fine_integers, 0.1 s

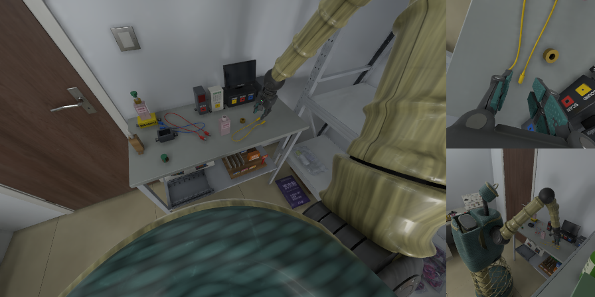R 676 -451 87, 28 -11 -95, 90 38 22, 42. Base. Head -20 52. Camera 121 -27 614, 58 -21 -79, -34 -94 0
67569,-45059,8735,16013,23469,1036,4180,0,0,0,-3475,9079

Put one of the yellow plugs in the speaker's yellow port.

67754,-45518,7622,15718,23486,991,4180,2,0,-3,-3467,9065
